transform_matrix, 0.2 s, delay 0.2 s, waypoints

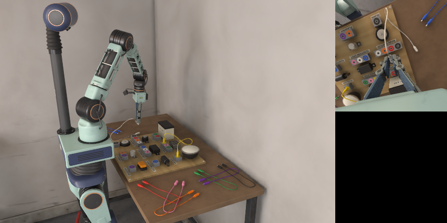R 361 300 158, -9 1 -100, 11 99 0, 11. Base. Camera -218 -1410 873, 39 85 -35, 91 -42 -1
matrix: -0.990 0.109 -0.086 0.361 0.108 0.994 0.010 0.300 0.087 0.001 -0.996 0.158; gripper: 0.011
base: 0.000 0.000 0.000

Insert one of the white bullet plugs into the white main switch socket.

matrix: -0.914 0.186 -0.359 0.357 0.175 0.982 0.064 0.250 0.365 -0.004 -0.931 0.145; gripper: 0.000
